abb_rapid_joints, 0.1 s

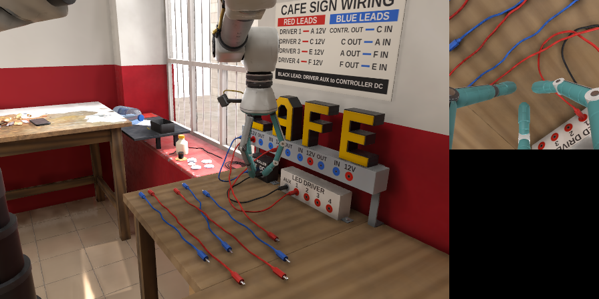R joints 108 45 -120 111 94 -69 45, 563 -208 131, 1 0 -100, 96 29 2, 23, tips 0 -18 200, 15 9 200, -16 9 200. Torso joints 391. Base. Camera 54 -809 433, 54 78 -30, 82 -57 0
MoveAbsJ [107.6,44.7,-120.1,110.6,94.0,-68.5,45.2], vmax, fine, tool0;
g_MoveTo 23.5;
Set_thumb [0.0,-18.2,199.6];
Set_index [15.5,9.3,199.5];
Set_middle [-15.7,9.1,199.8];
Set_torso [391.2];
Set_base [0.0,0.0,0.0];

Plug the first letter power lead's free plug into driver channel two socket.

MoveAbsJ [105.2,49.6,-123.6,111.2,90.2,-65.6,58.4], vmax, fine, tool0;
g_MoveTo 23.6;
Set_thumb [0.0,-18.0,199.6];
Set_index [15.4,9.6,199.5];
Set_middle [-15.6,9.1,199.8];
Set_torso [393.8];
